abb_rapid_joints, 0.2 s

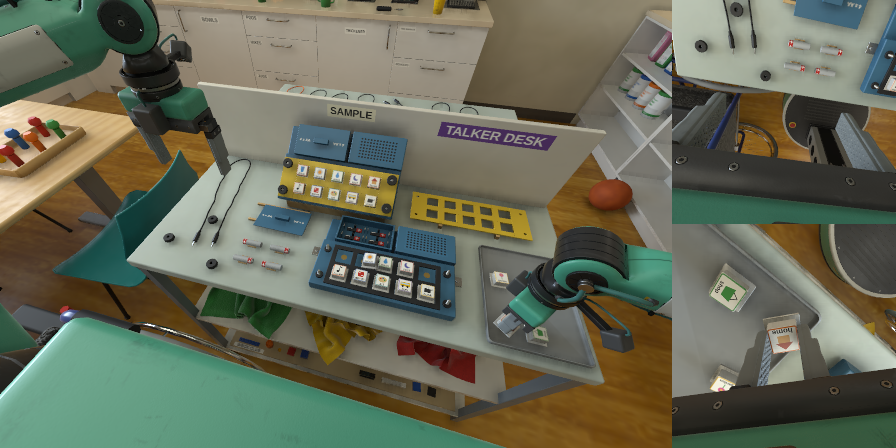R joints 87 62 -102 133 -101 80 22, 409 -254 50, -1 0 -100, -76 65 1, 27. L joints 119 73 -98 121 107 -102 50, 445 363 278, 0 0 -100, 0 -100 0, 110. Torso joints 582. Base. Camera 129 20 569, 63 17 -76, 26 -97 0
T_ROB_R: MoveAbsJ [86.5,62.0,-101.6,132.5,-100.8,80.3,22.2], vmax, fine, tool0;
T_ROB_R: g_MoveTo 27.0;
T_ROB_L: MoveAbsJ [118.5,72.5,-98.2,120.9,107.3,-101.9,49.6], vmax, fine, tool0;
T_ROB_L: g_MoveTo 110.0;
Set_torso [581.9];
Set_base [0.0,0.0,0.0];

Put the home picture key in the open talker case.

T_ROB_R: MoveAbsJ [89.6,56.7,-100.3,130.7,-96.7,82.0,34.1], vmax, fine, tool0;
T_ROB_R: g_MoveTo 20.9;
T_ROB_L: MoveAbsJ [118.9,72.5,-98.8,120.8,107.3,-101.6,49.4], vmax, fine, tool0;
Set_base [0.0,0.1,0.0];
